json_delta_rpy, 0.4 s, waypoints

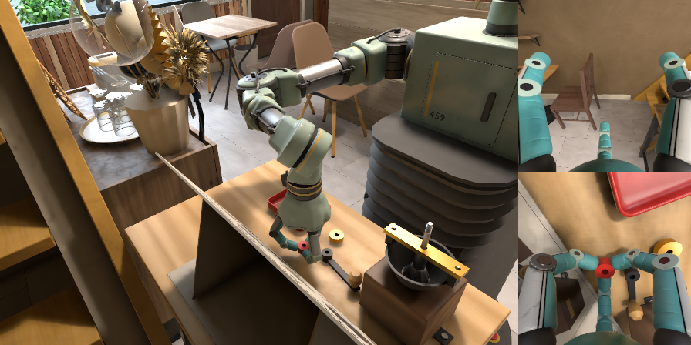R 488 -39 16, 0 0 -100, -67 74 0, 18, tips 0 -17 132, 15 8 132, -14 8 132. L 399 508 381, 99 14 -7, 15 -89 43, 142, tips 0 82 147, 71 -41 147, -71 -41 147. Base. Camera 802 324 540, -43 -70 -57, -82 56 -7

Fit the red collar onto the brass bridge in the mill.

{"right": {"position": {"x": -25.5, "y": 80.4, "z": 136.8}, "rotation": {"roll": -0.1, "pitch": 0.0, "yaw": 23.9}, "grip": 0.02, "thumb": {"thumb_x": 0.0, "thumb_y": 6.6, "thumb_z": -3.3}, "index": {"index_x": -9.4, "index_y": -5.4, "index_z": -6.3}, "middle": {"middle_x": 10.0, "middle_y": -5.3, "middle_z": -6.1}}, "left": {"position": {"x": -0.1, "y": 0.2, "z": -0.1}}, "base": {"forward": 0.0, "left": 0.1, "turn_left": 0.0}}
